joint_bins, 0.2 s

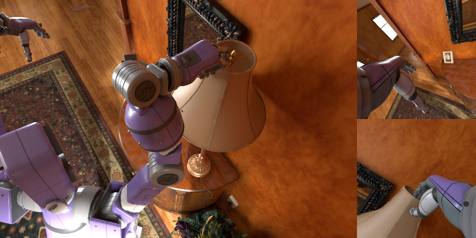R joints 165 34 -67 55 30 -112 20, 327 -413 812, 45 -43 -78, 54 -57 62, 29, tips 15 25 125, 24 69 125, 7 69 125, -10 40 65. L joints 146 25 -68 52 80 -115 27, 447 193 635, 0 0 -100, -100 0 0, 96, tips 15 12 123, 21 -106 124, 4 -106 125, -13 -107 122. Torso joints 526. Camera -82 -401 1246, 50 8 -87, 20 -98 3

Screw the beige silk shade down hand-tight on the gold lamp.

131 133 128 140 120 139 127 86 128 127 128 128 129 128 128 129 128 128 128 128 128 128 128 128 128 128 128 255 128 128 128 128 128 128 128 128 128 128 128 128 128
